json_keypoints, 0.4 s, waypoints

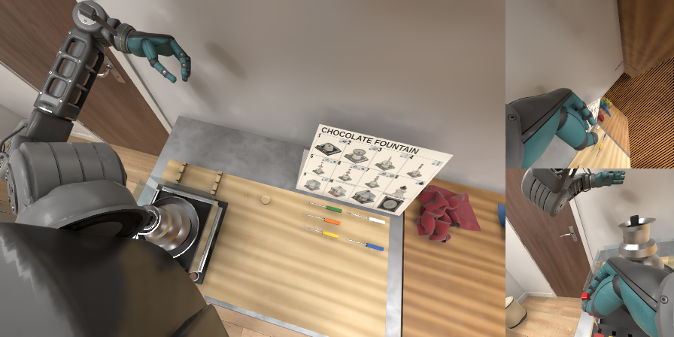R -169 266 203, -47 59 -66, 77 64 2, 2, tips 15 34 124, 16 58 126, 7 44 64, -10 42 57. L 257 493 465, 0 -94 -34, -100 0 1, 14, tips 15 -32 124, 21 -61 125, 4 -61 125, -13 -61 122. Base. Head 57 68. Camera 191 48 869, 20 31 -93, 84 -54 0
{"right": {"points": [-112.7, 195.3, 281.5, -177.8, 258.6, 202.4, -160.8, 272.7, 202.7], "thumb": [15.2, 34.1, 123.8], "index": [15.8, 58.0, 125.7], "middle": [6.8, 44.5, 64.5], "ring": [-9.9, 42.2, 57.1]}, "left": {"points": [257.7, 605.8, 506.0, 240.4, 492.9, 465.5, 274.2, 492.9, 465.3], "thumb": [14.9, -32.3, 124.2], "index": [21.2, -61.3, 125.2], "middle": [3.8, -60.9, 125.2], "ring": [-12.9, -61.2, 121.7]}, "base": [0.0, 0.0, 0.000], "head": [0.999, 1.190]}

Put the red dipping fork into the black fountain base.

{"right": {"points": [-117.7, 191.3, 256.4, -181.1, 256.0, 177.1, -165.7, 268.8, 177.7], "thumb": [16.1, 39.9, 122.8], "index": [16.3, 51.8, 123.9], "middle": [6.8, 44.3, 63.8], "ring": [-9.9, 42.2, 57.2]}, "left": {"points": [257.5, 605.8, 506.0, 240.3, 492.8, 465.5, 274.4, 492.9, 465.3], "thumb": [14.9, -32.1, 124.2], "index": [21.3, -61.2, 125.2]}, "base": [0.1, -0.1, 0.000], "head": [0.996, 1.190]}
